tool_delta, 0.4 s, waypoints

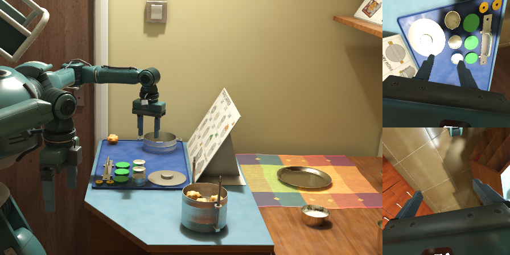R -264 522 1093, 1 100 1, 18 -1 98, 110. L -125 624 1840, 1 100 1, -94 0 33, 51. Base. Camera 797, 1 31 95, 100 -5 0

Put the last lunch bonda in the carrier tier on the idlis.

L396610530499492500500 B500500500
